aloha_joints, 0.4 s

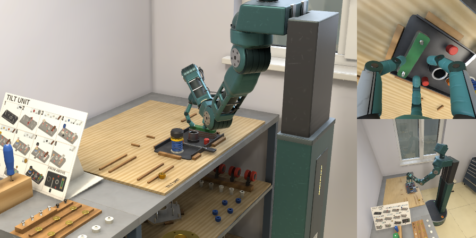R joints 36 33 88 -33 -94 -136, 445 -345 856, -1 -2 -100, 2 100 -2, 50, tips 0 -33 153, 29 17 153, -29 17 153. Torso joints 615. Base. Camera -611 1579 1629, 49 -81 -33, -86 -52 0
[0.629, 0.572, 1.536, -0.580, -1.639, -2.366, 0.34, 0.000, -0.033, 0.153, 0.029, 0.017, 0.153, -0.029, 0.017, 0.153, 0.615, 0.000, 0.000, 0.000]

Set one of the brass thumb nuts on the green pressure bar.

[0.495, 0.614, 1.545, -0.561, -1.646, -2.414, 0.16, 0.000, -0.022, 0.149, 0.014, 0.008, 0.148, -0.014, 0.008, 0.148, 0.615, 0.000, 0.000, 0.000]
